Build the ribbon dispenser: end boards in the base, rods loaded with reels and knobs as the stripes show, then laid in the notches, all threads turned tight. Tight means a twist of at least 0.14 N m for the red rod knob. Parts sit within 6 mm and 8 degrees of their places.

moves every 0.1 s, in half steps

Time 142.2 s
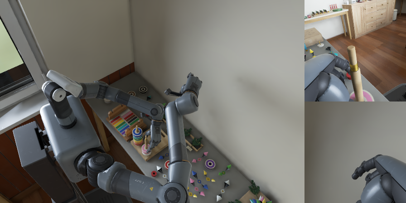C552 R534729451486581557556459572048t517502624i527590625m506544575r487541566e511717318 L487843438455588484466500594048t516498624i528410625m506456574r487460566e421780492

R527590468493486503500 L500396500
R527594466491486505500 L500392500
R527596466489488504500 L499398506500498502500e499464530
R527598468490488502500 L502412516500494502500
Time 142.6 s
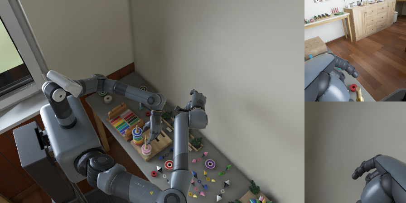C552 R540752442478584550549466580048t517502624i527590625m506544575r487541566e510722314 L487817439455588484465499594048t516498624i528410625m506456575r487460566e420773499

R523596469491486503500 L504434537500486500500
R517596470491486503500 L506458555500480500500
R506596473491486503500e504532503 L509478576502472500500
R496596475489486504500 L510492593502466500500
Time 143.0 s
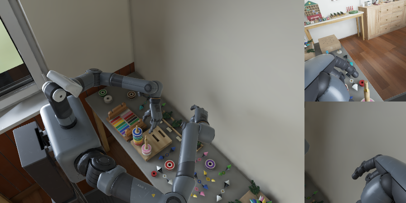C552 R543774435470586542541472587048t517502624i527590625m506544575r487541566e510729313 L489809452459588477448499586048t516498624i528410625m506456575r487460566e414768505

R485596479490486502500 L509500600502464500500
R479598481491486503500 L509502602504464499500
R477596480491486503500 L509502600504464499500
R475598480491486505500e500538510 L507504598502464498500
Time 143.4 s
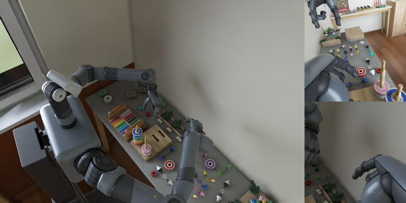C552 R537795431464587533532479592048t517502624i527590625m506544575r487541566e510738314 L492809474468589468427498568048t516498624i528410625m506456575r487460566e404765509

R477598480491488505500e502534514 L496510592502464498500
R477598480490488502500 L486520591504464499500
R475598480490486502500 L473532587504464499500
R475598480491486503500 L463540583504466499500
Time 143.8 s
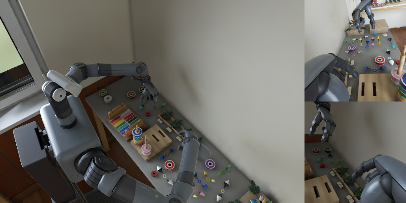C552 R532817426458588522523486596048t517502624i527590625m506544575r487541566e510747317 L489814494478590463411497545048t516498624i528410625m506456575r487460566e393763511

R475600480491486505500 L457544584504464499500e439488503
R475602480491486505500 L454546586504462499500e439488499
R477602480491486503500 L455548584502464498500e448490496
R477598480490486502500 L455548582502464498500e457496493
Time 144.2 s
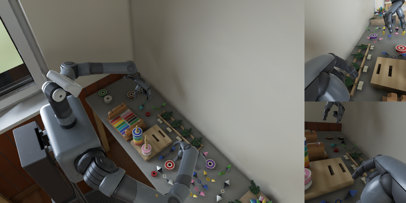C552 R526840422453588512512493599048t517502624i527590625m506544575r487541566e508758322 L480825513490591460402498519048t516498624i528410625m506456575r487460566e380761511

R477596480490488502500 L455546582504464501500
R477592480491488503500 L455546582504464501500
R480576485493490503500e491534533 L457544580504466499500
R486560488494492501500e493524529 L455546580504464499500
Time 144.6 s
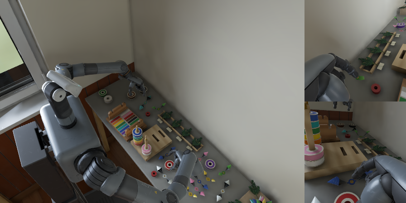C552 R521858418450587503504499600048t517502624i527590625m506544575r487541566e506768329 L471835532502592461400498491048t516498624i528410625m506456575r487460566e373761509

R495532495e498512516 L455548582504464499500
R498510498 L455548584504464499500
L455546580504464499500
L458542575504466499500
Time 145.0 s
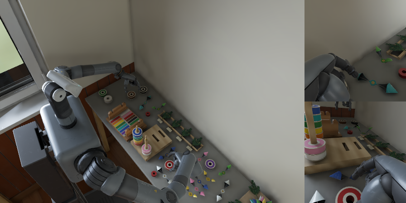C552 R521861417451587501503500600048t517502624i527590625m506544575r487541566e506770331 L461845550513593465407500464048t516498624i528410625m506456575r487460566e371764506

L466536564502472498500
L474528549502478498500
L486516526502488500500
hold
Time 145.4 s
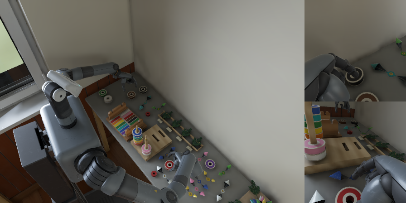C552 R521861417451587501503500600048t517502624i527590625m506544575r487541566e506769331 L457850559518593468412501452048t516498624i528410625m506456575r487460566e372768505

hold
L500498500502500500500
hold
hold
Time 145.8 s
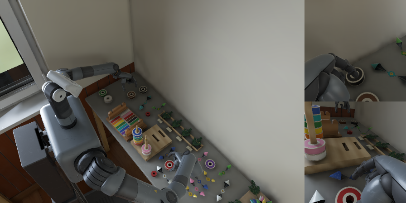C552 R521861417451587501503500600048t517502624i527590625m506544575r487541566e506769331 L457850559518593469412501452048t516498624i528410625m506456575r487460566e372767505

R500508500
R500518500t500502500i500498500
R498524500t500505500i500496500
R500526500
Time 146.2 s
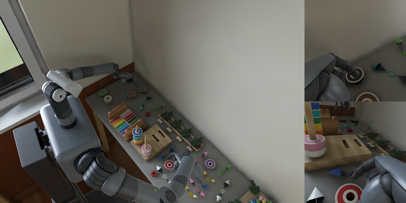C552 R520865417451587502503500600044t517505624i527587625m506544575r487541566e505772333 L457850559518593469412501452048t516498624i528410625m506456575r487460566e372767505

R500524498t500504500i500496500
R498520498t500504500i500496500
R498512500i500496500
Rt500503500i500496500
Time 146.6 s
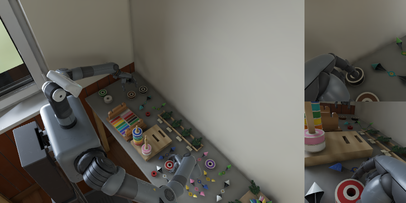C552 R521868417451587501503500600038t518508624i527582625m506544575r487541566e504774336 L457850559518593469412501452048t516498624i528410625m506456575r487460566e372767505

Rt499503500i499495500
Rt499503500i500495500
Rt499500500i500499500
Rt500508500i500493499m500500499r500500499
R500496500t500516499i499486498m500500497r500500497
R500474498t501521498i499482497
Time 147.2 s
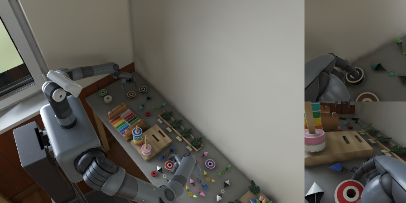C552 R520868417451587501503500600035t517510624i526579625m506544574r487541565e504774335 L457850559518593469412501452048t516498624i528410625m506456575r487460566e372767505

R500448500i499482497m500500497r500500497
R500426500t503521497i499480496m500500497r500500497e520456465
R498412502m500500497e520446463
R491406505500498502500i498479496m500500497r500500497e518446464
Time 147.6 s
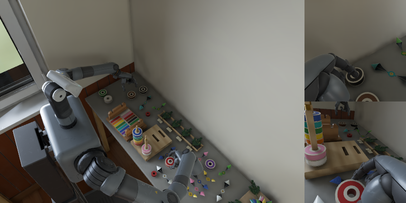C552 R521853417451587501503500600034t516511623i526579625m506544570r487541561e507765328 L457850559518593469412501452048t516498624i528410625m506456575r487460566e372767505

R480404511500496502500t503520498m500500497e515448468
R469408520500496500500m500500497r500501497e512452476
R460414524500494500500e510458485
R453418529502492502500t504521498m500500497r500501498e511460494
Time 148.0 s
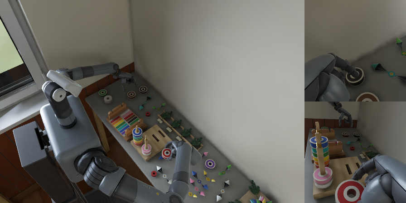C552 R514833421451587499500500600034t516511623i526578625m506544566r487542558e510754322 L457850559518593469412501452048t516498624i528410625m506456575r487460566e372767505

R451418531502492502500
R450416533500492502500
R448420533500492500500i498480496m500501499r500501499
R444432534500492500500
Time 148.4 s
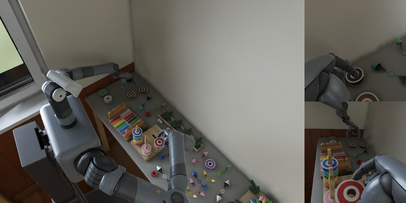C552 R505817427451587497494500600034t516510624i526578625m506544564r487542557e512746322 L457850559518593469412501452048t516498624i528410625m506456575r487460566e372767505

R438446537500492502500
R437472539500492502500
R442496536500492500500e511502536
R457514528502494500500
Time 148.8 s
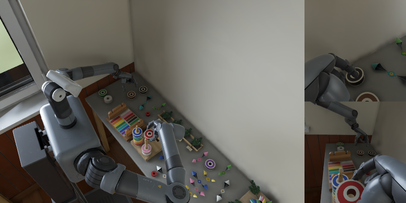C552 R490808436451587493487501599035t516511624i526578625m506545563r486543556e515745328 L457850559518593469412501452048t516498624i528410625m506456575r487460566e372767505

R471524518502496500500
R487518508500498500500
hold
hold
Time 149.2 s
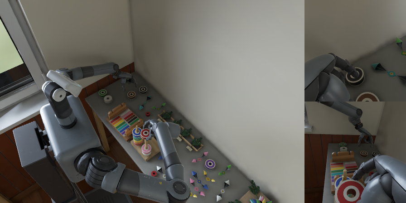C552 R486811438451587492485500599035t516511624i526578625m506545563r486543556e515747331 L457850559518593469412501452048t516498624i528410625m506456575r487460566e372767505

hold
R500508500
R498516500498500500500
R498526500
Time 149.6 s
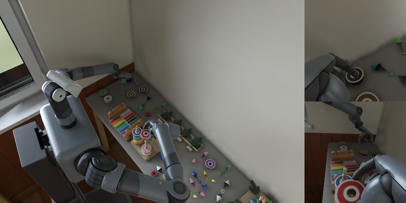C552 R486813438451587492485501599035t516511624i526578625m506545563r486543556e515748332 L457850559518593469412501452048t516498624i528410625m506456575r487460566e372767505

R498534500498500500500
R498542500
R500548500t505521497
R500556500
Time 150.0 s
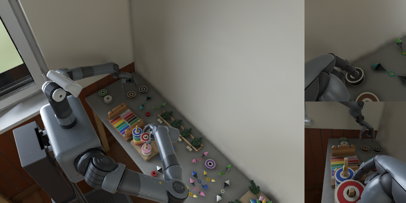C552 R486823439451587491485502599035t517510624i526578625m506545563r486543556e514753334 L457850559518593469412501452048t516498624i528410625m506456575r487460566e372767505

R500564498
R500572500500500500500e491530517
R500576500
R502572500
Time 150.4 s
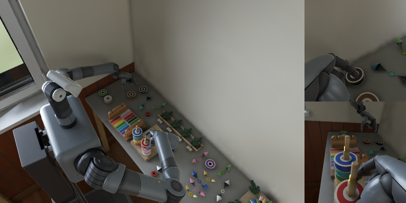C552 R486839439451587491485502599035t518510624i526579625m506545563r486543556e512760337 L457850559518593469412501452048t516498624i528410625m506456575r487460566e372767505

R500562498t502516499i499484498
R500544498t500505500i499495500
R500530500t500499500i500501500
R500514500t500499500i500501500
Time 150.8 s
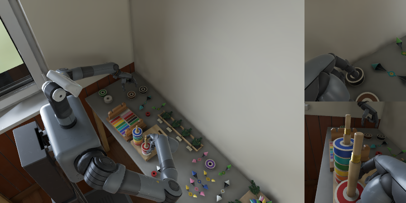C552 R486848439451587491485502599037t518509624i527580625m506545563r486543556e509766340 L457850559518593469412501452048t516498624i528410625m506456575r487460566e372767505

R498504500t500498500i500502500
Ri500502500
Rt500495500i500506500m500500502r500499502
Rt500493500i501509500m500500506r500499505
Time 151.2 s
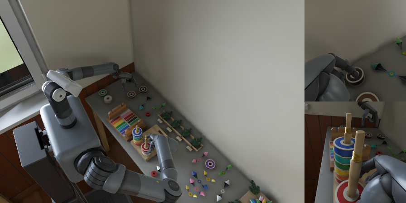C552 R486849439451587491485502599043t518505624i527585625m506545564r487542557e509766340 L457850559518593469412501452048t516498624i528410625m506456575r487460566e372767505

Rt500496500i501507500r500497506
R500494500t499498500m500500506r500498506 L500502498
R500472500t499500500m500500505r500499505 L503516496
R500444500m500499505 L505534495
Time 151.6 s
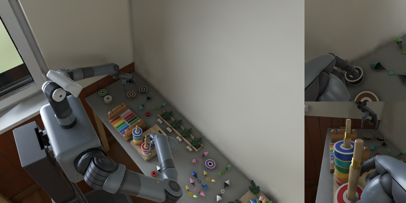C552 R486844439451587491485502599049t517502624i527590625m506544572r487540565e510765339 L457853559518593469412501452048t516498624i528410625m506456575r487460566e373768505

R500418500r500500502e521452483 L505542495
R500400500 L503542496
R500394500r500500501 L500528498
R502396498
